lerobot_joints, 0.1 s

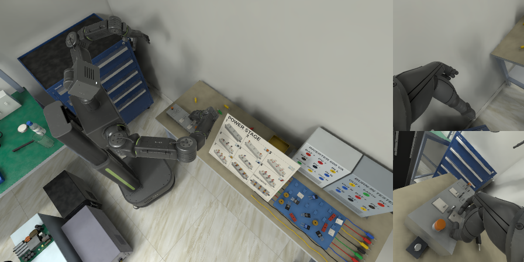R joints 91 46 -111 83 139 -64 -91, 485 -168 41, -7 8 -99, -33 94 10, 10, tips 14 22 91, 15 54 92, 6 37 54, -9 36 48, -18 35 44. L joints 145 78 -115 119 89 -81 40, 448 331 313, 0 0 -100, -100 0 0, 81, tips 13 10 103, 18 -89 104, 3 -90 105, -11 -90 102, -24 -88 86. Torso joints 678. Base. Camera 179 -791 1211, 21 42 -88, 83 -55 -7
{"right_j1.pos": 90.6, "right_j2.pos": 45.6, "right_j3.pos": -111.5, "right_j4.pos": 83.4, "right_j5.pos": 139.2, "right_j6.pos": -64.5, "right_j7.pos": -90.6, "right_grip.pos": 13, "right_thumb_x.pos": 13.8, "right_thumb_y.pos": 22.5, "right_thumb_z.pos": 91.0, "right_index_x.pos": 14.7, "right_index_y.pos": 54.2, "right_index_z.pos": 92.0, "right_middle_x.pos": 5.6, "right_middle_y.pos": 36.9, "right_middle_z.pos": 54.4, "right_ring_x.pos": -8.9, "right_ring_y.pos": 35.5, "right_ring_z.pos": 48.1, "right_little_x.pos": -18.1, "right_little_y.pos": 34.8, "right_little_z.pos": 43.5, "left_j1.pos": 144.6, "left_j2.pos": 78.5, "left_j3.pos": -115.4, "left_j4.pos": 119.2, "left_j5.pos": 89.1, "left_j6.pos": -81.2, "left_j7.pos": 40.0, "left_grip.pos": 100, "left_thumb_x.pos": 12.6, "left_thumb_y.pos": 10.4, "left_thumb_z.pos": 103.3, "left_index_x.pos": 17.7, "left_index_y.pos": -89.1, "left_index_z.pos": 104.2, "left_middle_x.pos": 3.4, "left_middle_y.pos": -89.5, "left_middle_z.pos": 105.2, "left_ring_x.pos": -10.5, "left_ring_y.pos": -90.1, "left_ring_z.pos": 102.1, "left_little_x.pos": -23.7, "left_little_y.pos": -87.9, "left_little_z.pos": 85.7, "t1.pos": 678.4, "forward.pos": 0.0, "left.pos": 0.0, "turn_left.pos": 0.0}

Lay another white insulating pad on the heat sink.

{"right_j1.pos": 90.3, "right_j2.pos": 45.7, "right_j3.pos": -111.5, "right_j4.pos": 83.5, "right_j5.pos": 139.2, "right_j6.pos": -64.3, "right_j7.pos": -90.7, "right_grip.pos": 0, "right_thumb_x.pos": 13.8, "right_thumb_y.pos": 24.5, "right_thumb_z.pos": 90.0, "right_index_x.pos": 15.7, "right_index_y.pos": 49.2, "right_index_z.pos": 90.0, "right_middle_x.pos": 5.6, "right_middle_y.pos": 36.9, "right_middle_z.pos": 54.3, "right_ring_x.pos": -9.0, "right_ring_y.pos": 35.7, "right_ring_z.pos": 47.9, "right_little_x.pos": -17.7, "right_little_y.pos": 34.5, "right_little_z.pos": 43.8, "left_j1.pos": 144.6, "left_j2.pos": 78.5, "left_j3.pos": -115.4, "left_j4.pos": 119.2, "left_j5.pos": 89.1, "left_j6.pos": -81.2, "left_j7.pos": 40.0, "left_grip.pos": 100, "left_thumb_x.pos": 12.6, "left_thumb_y.pos": 10.4, "left_thumb_z.pos": 103.3, "left_index_x.pos": 17.7, "left_index_y.pos": -89.1, "left_index_z.pos": 104.2, "left_middle_x.pos": 3.4, "left_middle_y.pos": -89.5, "left_middle_z.pos": 105.2, "left_ring_x.pos": -10.5, "left_ring_y.pos": -90.1, "left_ring_z.pos": 102.1, "left_little_x.pos": -23.7, "left_little_y.pos": -87.9, "left_little_z.pos": 85.7, "t1.pos": 678.4, "forward.pos": 0.0, "left.pos": 0.0, "turn_left.pos": 0.0}
